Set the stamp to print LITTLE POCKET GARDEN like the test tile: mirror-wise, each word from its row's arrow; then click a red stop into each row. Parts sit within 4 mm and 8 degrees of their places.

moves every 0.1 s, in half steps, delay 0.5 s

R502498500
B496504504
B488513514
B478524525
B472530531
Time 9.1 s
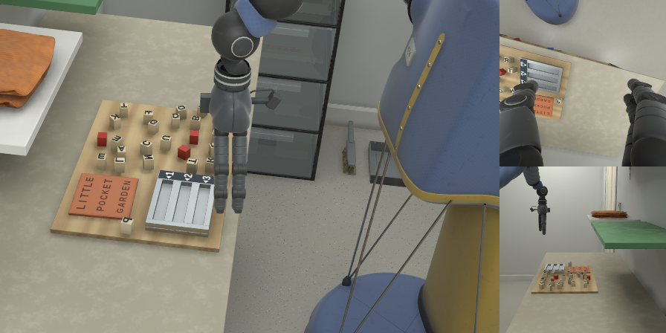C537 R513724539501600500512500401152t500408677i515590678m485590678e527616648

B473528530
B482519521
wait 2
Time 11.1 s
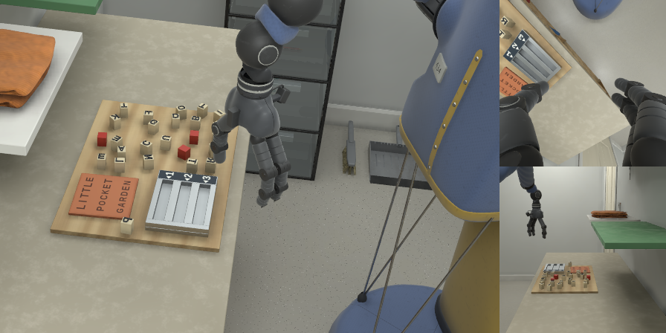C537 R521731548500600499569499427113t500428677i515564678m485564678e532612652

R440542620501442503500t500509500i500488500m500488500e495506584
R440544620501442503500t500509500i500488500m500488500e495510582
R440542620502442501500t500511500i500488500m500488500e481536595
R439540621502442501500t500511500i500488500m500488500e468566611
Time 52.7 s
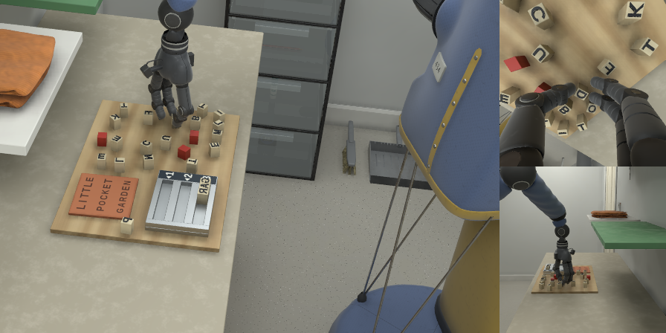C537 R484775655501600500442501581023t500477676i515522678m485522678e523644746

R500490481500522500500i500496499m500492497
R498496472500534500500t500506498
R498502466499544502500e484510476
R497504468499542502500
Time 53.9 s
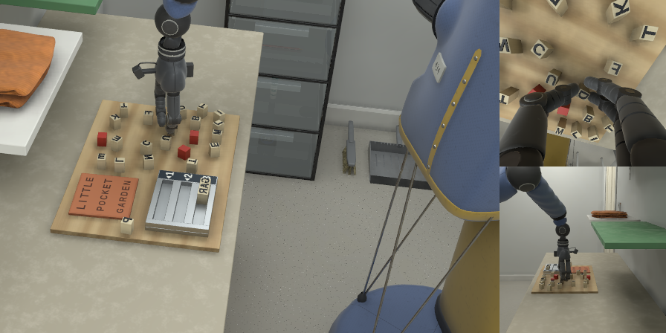C537 R483775647501600501477500597011t500482676i515511676m485520678e519645739

Rt500498500i500502500m500501500
Rt500497500i500503500m500503500
Rt500497500i500505500m500504500
hold
Rt500498500i500506501m500500499
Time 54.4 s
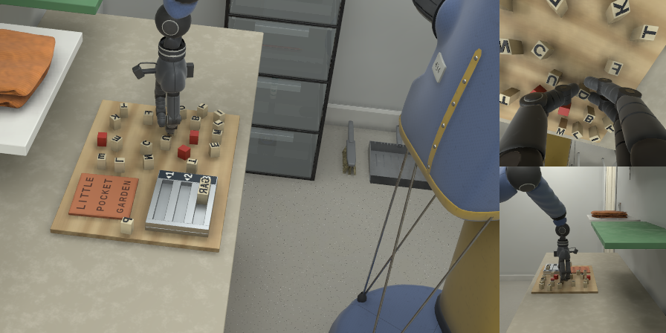C537 R483775646500600500477500597011t500482676i515511676m485520678e519645739

Rt500498500i500506501
R503490499i500505501
R503478499
R503470499500504500500i500502501
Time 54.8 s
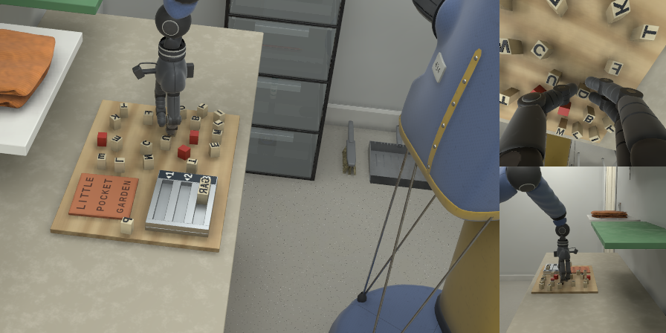C537 R483775646500600500477500597017t500479676i515514676m485523679e519646739

R503468499500508500500
R505474497500520500500
R507486498500538500500
R511496497500556500500e498510506
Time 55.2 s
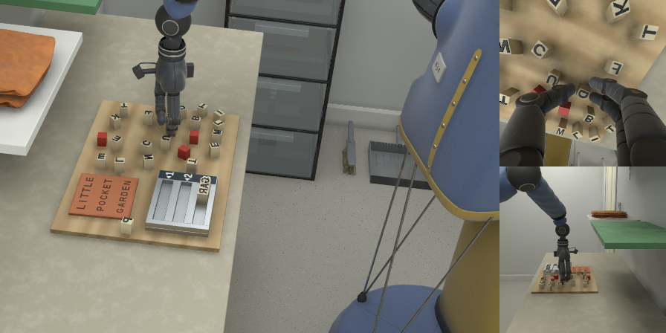C537 R483775647500600500477500597022t500477676i515520677m485523678e520645739

R512498495499572502500e496512505
R514496496499576502500e496514507
R514498496500570500500e495516509
R509498497500556500500e497516510
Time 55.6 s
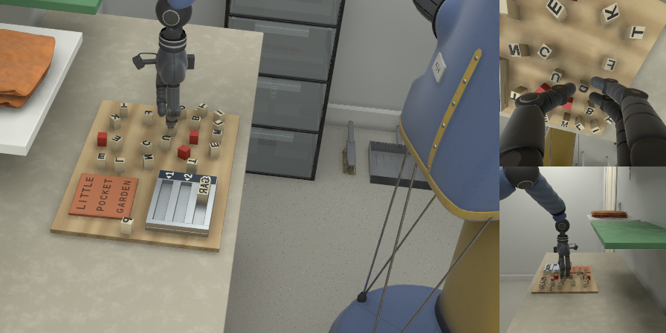C537 R483769646500600500485500599023t500476676i515522678m485523678e521643740

R505498497500538500500e498512506
R504496499500520500500
hold
hold
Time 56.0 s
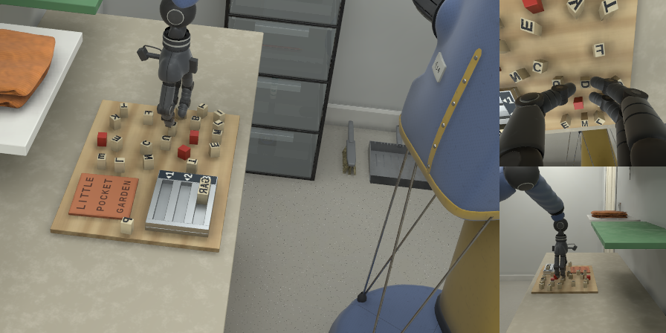C537 R485769646500600500532500595023t500476676i515522678m485523678e521645742

R503498499500500500500
hold
R503502499
R502508501
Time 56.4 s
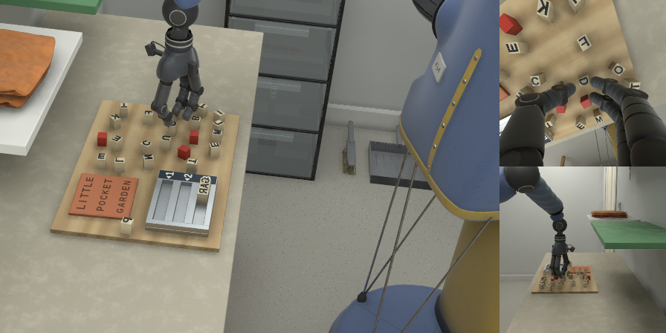C537 R486769646500600500559500581023t500476676i515522678m485523678e521647742

R503516503
R503520503
R504520501
R503516499
R503510497
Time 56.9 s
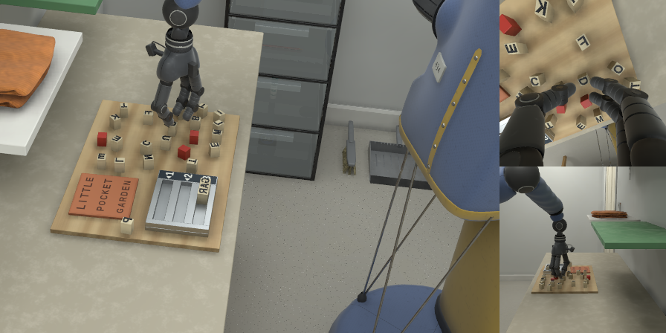C537 R486769646500600500559500580023t500476676i515522678m485523678e520647742

hold
R503498499
hold
hold
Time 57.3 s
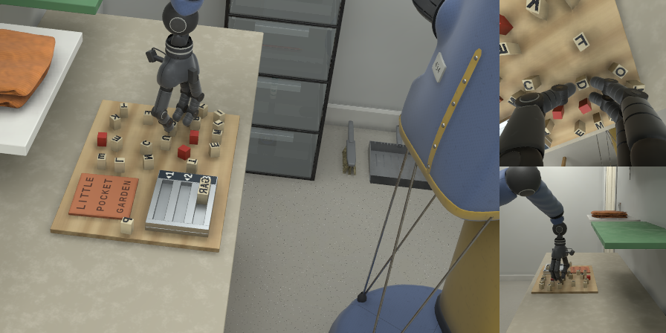C537 R486774647500600500559500580023t500476676i515522678m485523678e519649743

Rt500504500i500495500m500496500
hold
Ri500495500
Rt500499500i500499499m500501500
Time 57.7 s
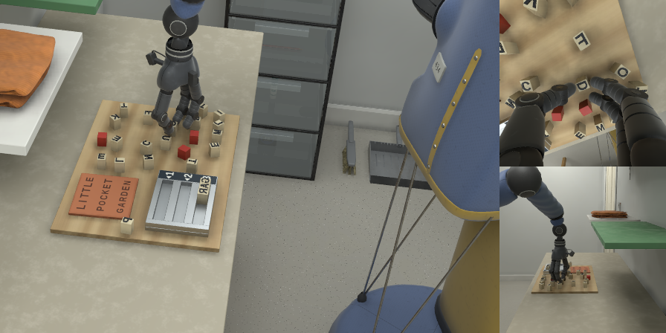C537 R486775646500600500559500581023t500476676i515522678m485523678e519650742

Rt500502499i500497499m500499500
Rt500505498i500496498m500497499
Rt500508497i500495498m500495498
Rt500506498
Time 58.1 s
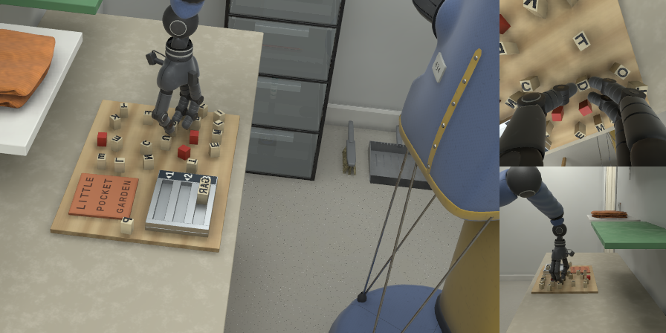C537 R486775646500600500559500581018t500479676i515519678m485520678e519650743

R503488499i500493498
R503472499m500499500
R504454495500502500500
R504438487500506500500e511468493
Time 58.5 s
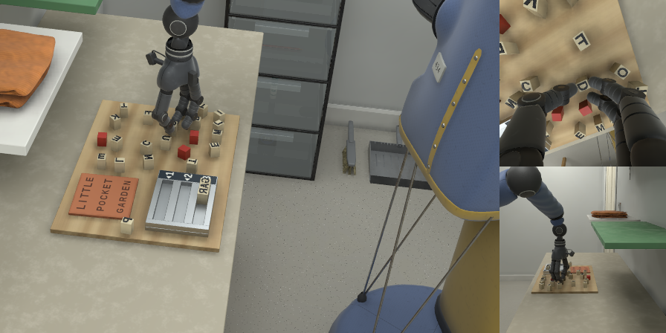C537 R486775646500600500559500580016t500480676i515519678m485518677e519650743

R509442465501520498500
R515462438502538494500
R522486410500556492500
R525494386501570490500e459512410
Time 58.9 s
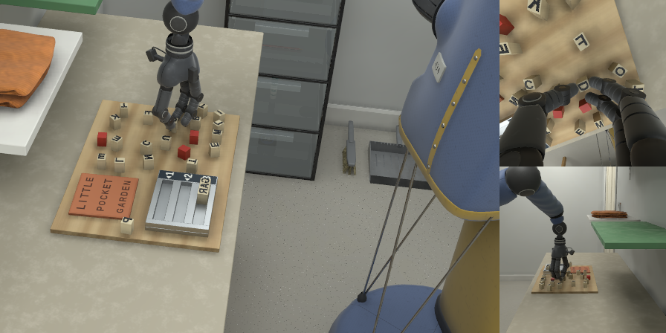C537 R486772646500600500559500580013t500481675i515519678m485515676e520649743

R529498373503578490500e457514395
R531496365505584489500e457524388
R534498364505586489500e461530389
R532500363507586490500e465534389
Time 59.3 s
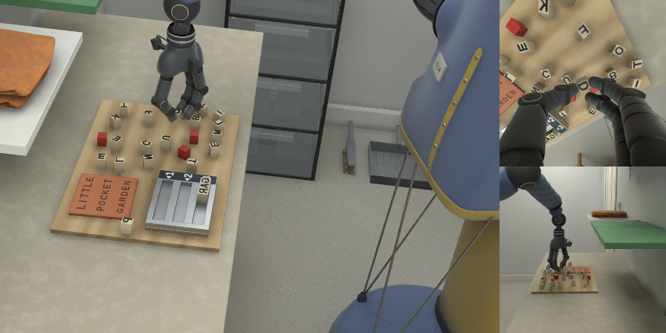C537 R489762637503600500574498567013t500481675i515519678m485515676e519644738

R532504370507582490500e476520388
R530506382507574490500e494490391
R523504407507560492500e505474409
R515502438506540495500e504490440
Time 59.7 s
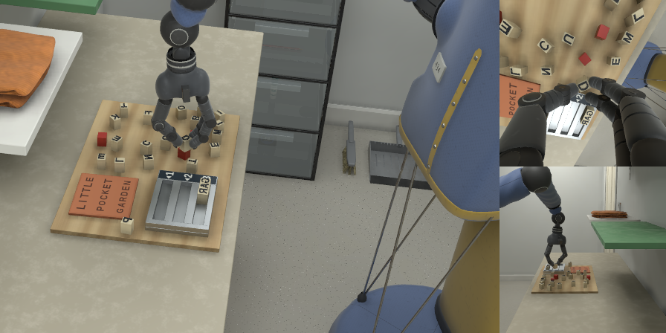C537 R494762610510599500598490515013t500481675i515519678m485515676e511646716

R508500467503522497500
R504500489
R501498496498502499500
hold
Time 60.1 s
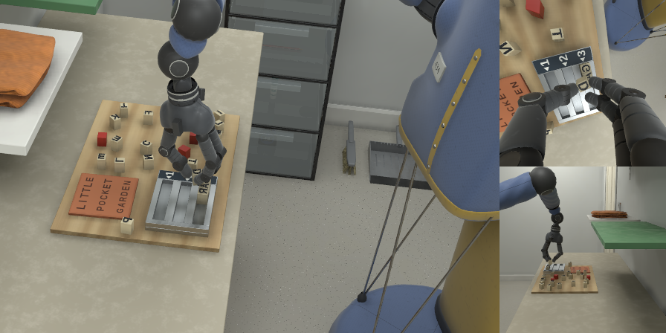C537 R501763584518598499590484459013t500481675i515519678m485515676e506648691

hold
R506502502500502500500
R507510504
R505518504500502500500
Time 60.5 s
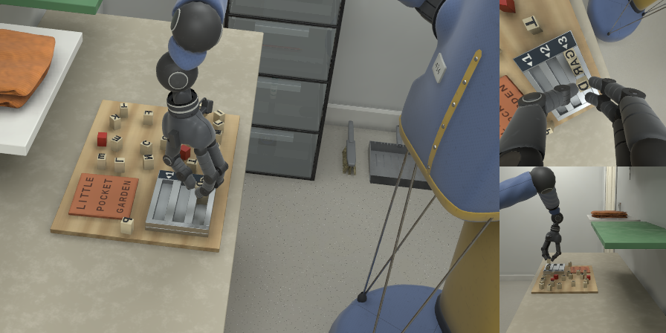C537 R502764578520598499582483446013t500481675i515519678m485515676e507647682

R503522499
R501520498
R501514498
R498508499
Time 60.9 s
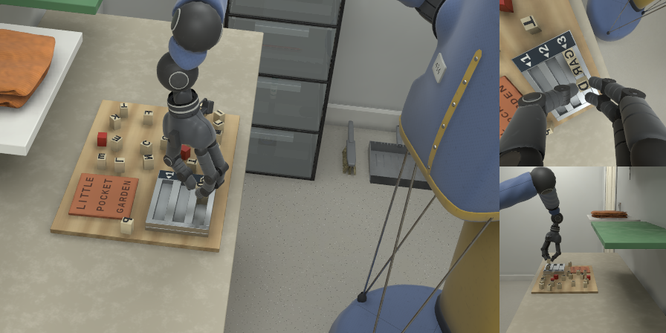C537 R502765578520598498582482445013t500481675i515519678m485515676e507647683

R498504499
R502504501500500506500
R506506500500500513500
R511506499500500519500t500504499i500492497
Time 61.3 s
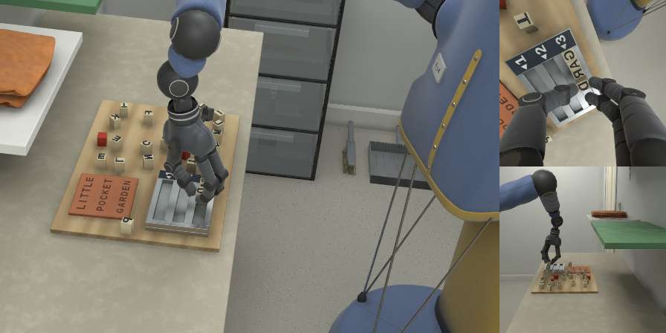C537 R502769578520598498581482445013t500481675i515519678m485515676e505651683

R513506500501500523500t500503500m500501501
R508502500501500517500t500502500i500494498
R504498499
Rt500504499i500494498
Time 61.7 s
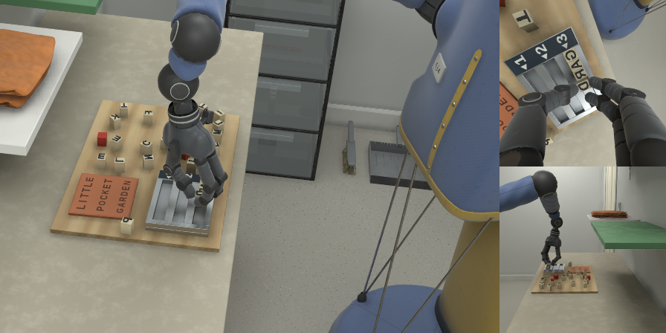C537 R502771579517598498582485445013t500481675i515519678m485515676e505651683

Rm500499500
Rt500503499i500495499
Rt500501500i500498500m500500499
Rt500499500i500501500m500501500
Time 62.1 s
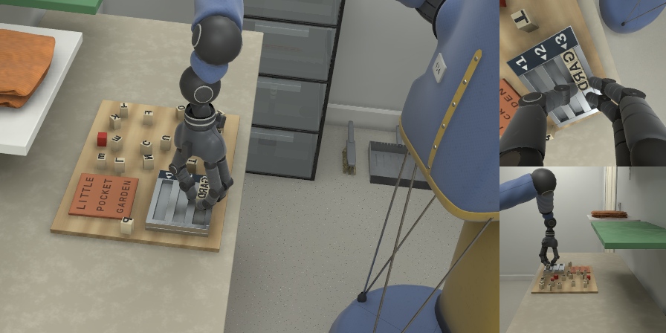C537 R503772579505600499583495445014t500480676i515519678m485516677e506649682

Rt500497500i500502499m500503500
Rt500497500i500503500m500504501
Ri500502500
R503496499m500503500
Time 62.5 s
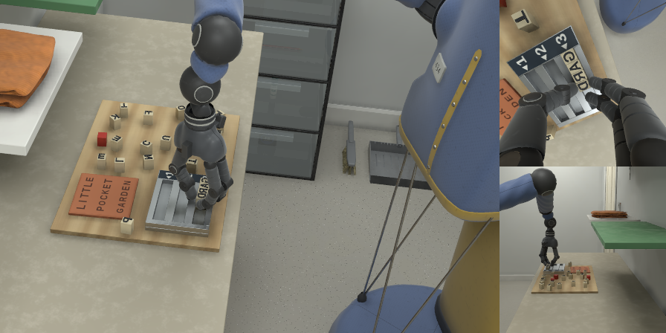C537 R503772579505600499583495445014t500481676i515519678m485515677e506649682

R503486499t500499500m500503501e503490497
R504474501
R503466503500494500500t500499500m500502501
R504470508500484500500
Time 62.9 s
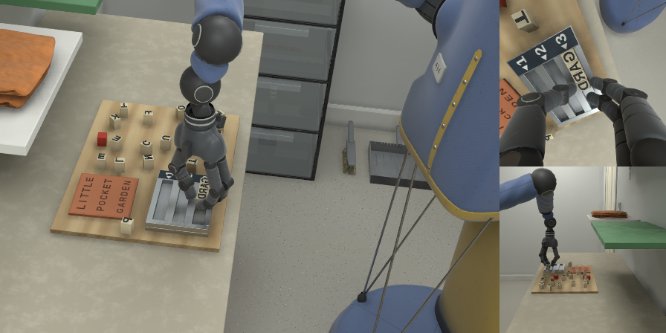C537 R503772579505600499583495445020t500478676i515521678m485518677e506649682

R505480516499462502500m500501500
R506492527499442502500
R507498538497422501500e513474527
R507498546497408501500e517468534
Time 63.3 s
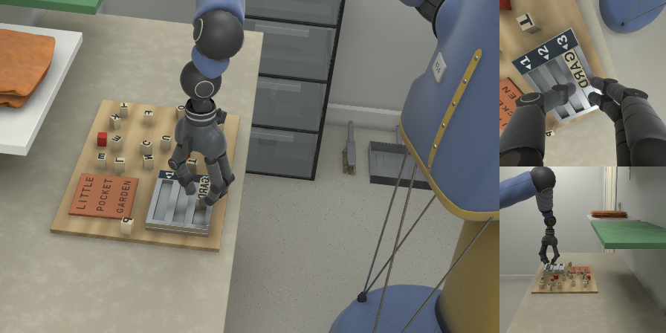C537 R503769579505600499583495445022t500477676i515522678m485521678e507647683

R508496549497400503500e518468537
R510498549497398503500e516472536
R508498549499400502500e516472536
R509498547499402502500e517474534
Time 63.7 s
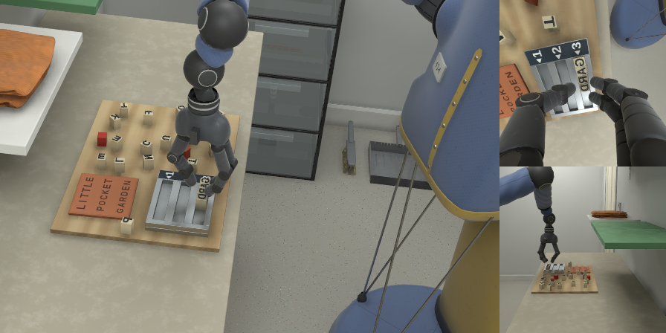C537 R504766584505600499597495475023t500476677i515522678m485522678e509642686

R509498547499404502500e517476534
R509496547499404502500e518474535
R509496547499404502500e519476533
R507498546499404502500e518478535
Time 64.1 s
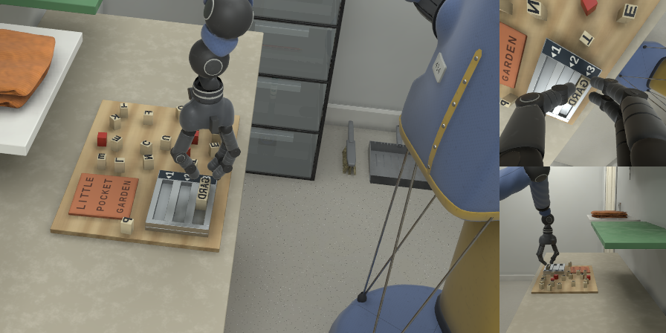C537 R505766594503600499589498546023t500476677i515522678m485522678e513635693

R509498547499404502500e518478535
R509496545499404502500e519478533
R509498547502404501500e519480533
R507498546502402501500e519482533
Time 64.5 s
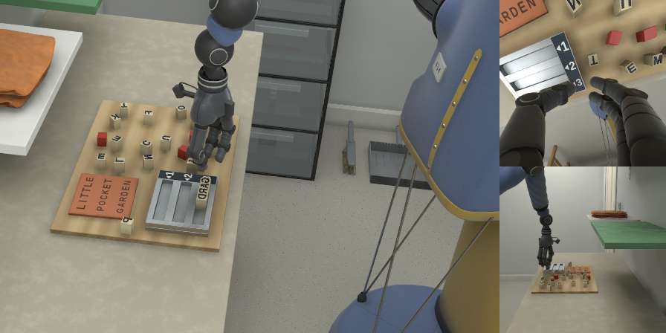C537 R507766605502600500538500593023t500476677i515522678m485522678e517629700

R509500547502402501500e518482535
R509500547499404502500e519484533
R507504544499408502500e508506540
R507508540502416501500e488544559
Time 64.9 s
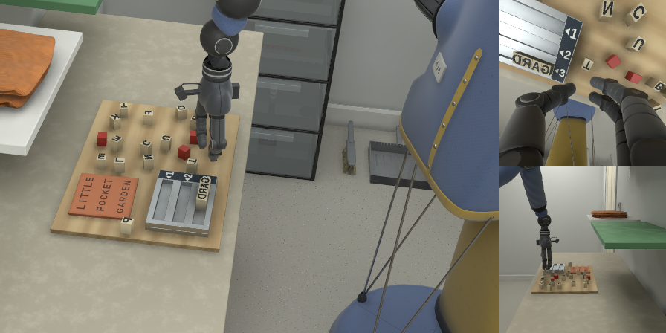C537 R508766615501600499469501595023t500476677i515522678m485522678e521623708

R506512533502430501500e477562560
R504510522502452501500e484542537
R503504511502474501500e496514513
R506500502502490501500
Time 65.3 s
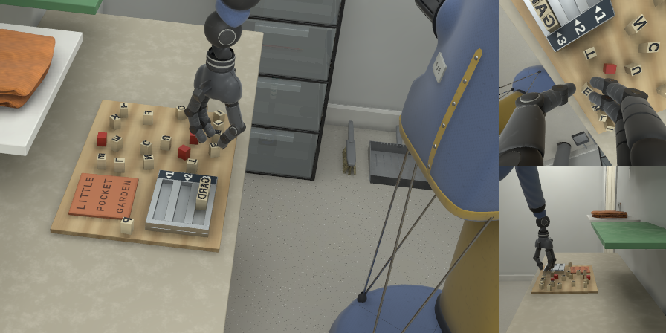C537 R509766625500600499414501552023t500476677i515522678m485522678e526619714

hold
hold
hold
hold
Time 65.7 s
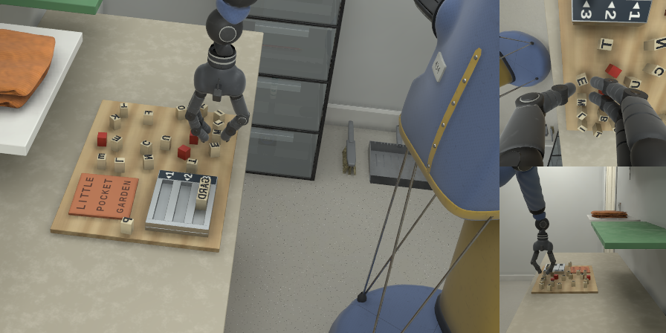C537 R510769631500600499400500509023t500476677i515522678m485522678e524627725

R501504498
R499512497
R499520497
R501522498
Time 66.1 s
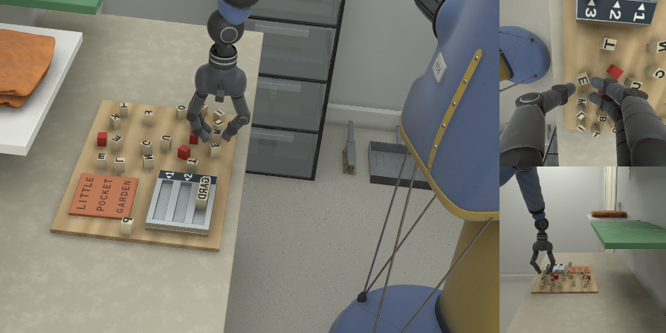C537 R510769632500600500400500507023t500476677i515522678m485522678e524627725

R503518499
R503512499
R503506499
hold
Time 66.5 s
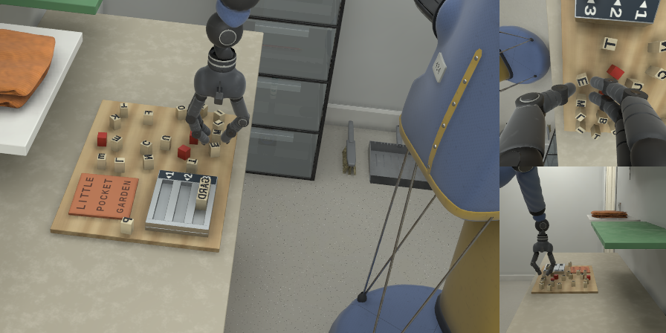C537 R510771632500600500400500507023t500476677i515522678m485522678e523628724

hold
hold
Rt500505500i500495500m500495500
hold
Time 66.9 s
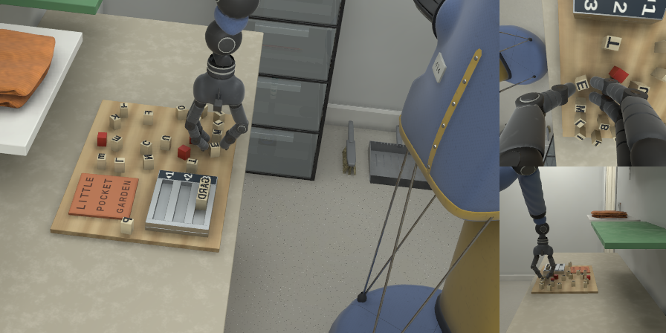C537 R510775632500600500400500507023t500476677i515522678m485522678e521630724

Rt500505500i500495500m500495500
Rt500502499i500498499m500499499
Rt500504498i500496498m500498499
Rt500507497i500494497m500496498
R503488499i500494498m500497499
R503472499i500493498m500497499
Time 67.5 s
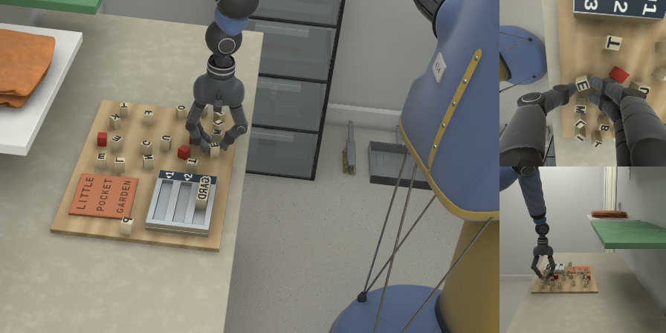C537 R510775632500600500400500507017t500479677i515519678m485519678e521631724

R503454497500502500500
R502440494501508498500e521468507
R500444485501522498500
R500462473501542498500
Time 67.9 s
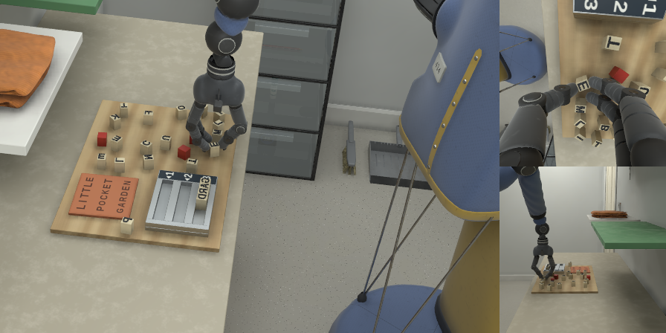C537 R510775632500600500400500507014t500481676i515519678m485516677e521631724

R497484461501564496500
R492494451502582494500e477518466
R494498444502594494500e475522461
R495498442504598495500e473526460
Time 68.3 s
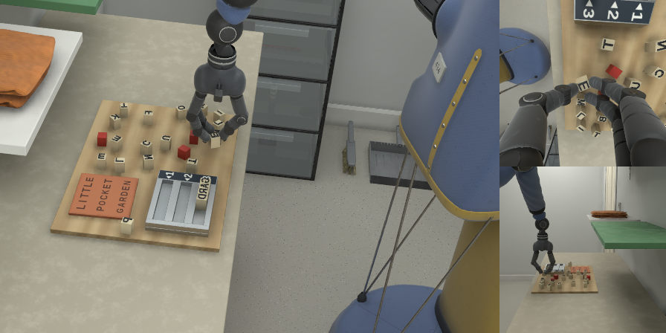C537 R510767631500600500400500510012t500482676i515519678m485514676e524626725

R495498442504598495500e472530462
R494498444504598495500e474532463
R494498444506598495500e474532463
R494498444506598495500e474534461
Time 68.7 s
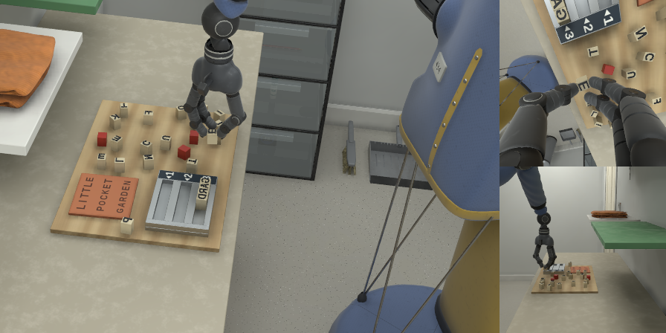C537 R509762624503600500414503551012t500482676i515519678m485513676e523626720

R495498442508598496500e475534461
R495498442508598494500e475536461
R495498442508598494500e477538459
R494498444510598495500e477538459
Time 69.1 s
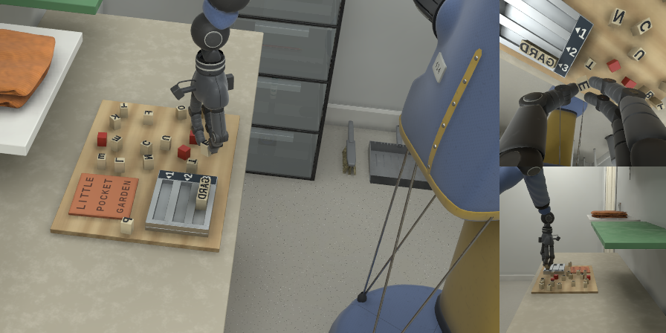C537 R507762612508600500469503595012t500482676i515519678m485513676e517631711

R494498444512598495500e480536458
R494498444512596495500
R495498442513596493500
R495500442514598494500
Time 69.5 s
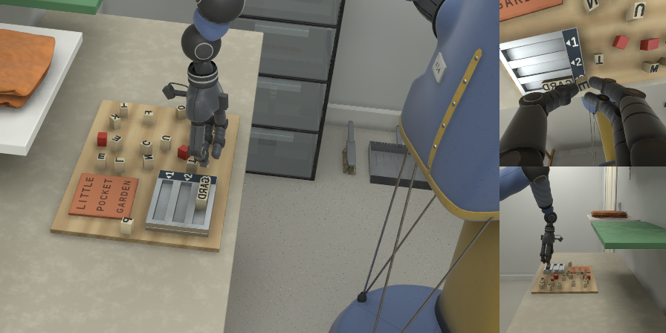C537 R505762600511599499539496592012t500482676i515519678m485513676e512637702

R494502446514592494500i500491497m500499500e493516450
R496506451514582496500e501498450
R497502461511564497500e502496461
R499502475507544498500e504490472
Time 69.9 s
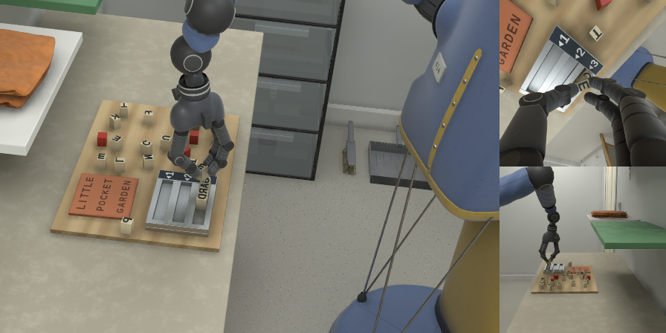C537 R504762588515599499589487543012t500482676i515519678m485513676e508644693

R500500487503524499500e507484483
R502500494
hold
hold
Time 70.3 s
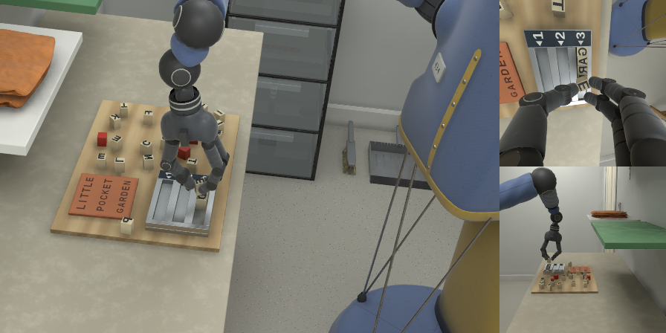C537 R502763577519598499595481477012t500482676i515519678m485513676e506648682

hold
R504502499503508499500
R506508502503514497500
R504518501503510499500
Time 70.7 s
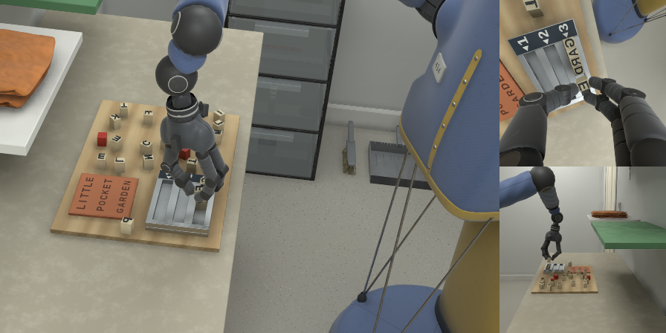C537 R502764573520598498588481456011t500482676i515519678m485513676e507646678

R503524499
R503522497
R503516499500500500500
R498508499
